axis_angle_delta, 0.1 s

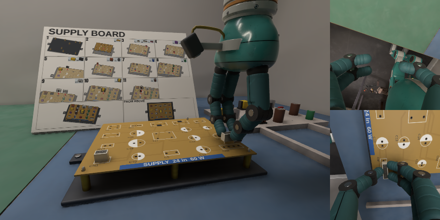R 376 -161 60, 1 0 -100, 100 -1 1, 5, tips 0 -11 145, 12 11 146, -12 12 146. L 272 326 202, 0 1 -100, 28 -96 -1, 43, tips 0 31 130, 12 -29 130, -12 -29 131. Base. Head -11 15. Camera 186 -18 148, 95 -19 -26, -19 -98 0

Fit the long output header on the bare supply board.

right position: -0.2 0.1 -0.2; rotation: 0.02 0.02 -1.00 0.8; gripper: 0.0; thumb: 0.0 0.9 -0.4; index: 0.0 -0.7 -0.3; middle: 0.0 -0.7 -0.2
left gripper: 4.3; thumb: 0.0 0.0 0.0; index: 0.0 0.0 0.0; middle: 0.0 0.0 0.0
base: 0.0 0.0 0.0
head: -0.1 0.0
